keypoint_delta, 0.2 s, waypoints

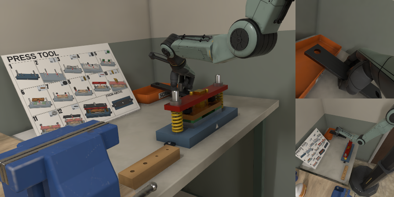R 111 286 1172, -15 98 13, 60 -1 80, 25, tips 20 31 148, 30 79 149, 8 72 148, -13 52 67. Base. Camera 306, -2 24 97, 100 8 0

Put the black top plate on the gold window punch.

R501499499502499504497499497t500499500i500500501m500500501r500500500 B500500500
